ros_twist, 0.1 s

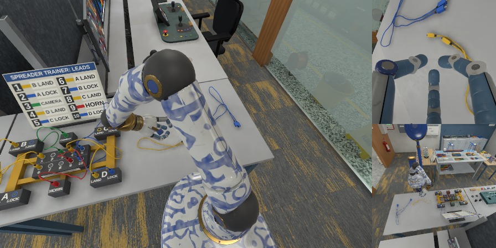R 435 121 964, 17 -67 -72, -18 70 -69, 18, tips 0 -20 146, 14 8 145, -13 8 145. Base. Camera 10 134 1585, 56 -13 -81, -23 -97 0

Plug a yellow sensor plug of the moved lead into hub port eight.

twist: {linear: {x: 0.010, y: -0.046, z: -0.034}, angular: {x: 0.03, y: 0.05, z: 0.56}}
gripper: {position: 0.024}
thumb: {thumb_x: 0.000, thumb_y: 0.017, thumb_z: 0.005}
index: {index_x: -0.001, index_y: 0.000, index_z: 0.010}
middle: {middle_x: 0.000, middle_y: 0.000, middle_z: 0.000}
cmd_vel: {linear: {x: 0.000, y: 0.000}, angular: {z: 0.00}}
